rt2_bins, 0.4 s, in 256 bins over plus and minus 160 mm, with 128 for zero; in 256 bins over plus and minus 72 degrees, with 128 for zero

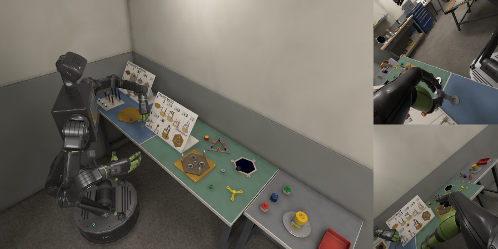R 276 -379 377, 24 92 -31, 97 -25 0, 96, tips 15 -12 123, 21 106 124, 4 106 125, -13 107 122, -28 104 102. L 374 185 136, 0 -1 -100, 2 100 -1, 17, tips 15 -30 124, 24 -62 125, 6 -62 125, -10 -43 56, -22 -42 51. Base. Camera 361 -1132 1141, 20 75 -63, 97 -22 4

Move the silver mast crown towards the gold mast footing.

0 128 126 128 128 128 128 0 128 128 128 128 128 128 128 128 128 128 128 128 128 128 128 128 127 128 128 128 128 250 128 128 128 128 128 128 128 128 128 128 128 128 128 128 128 131 88 150
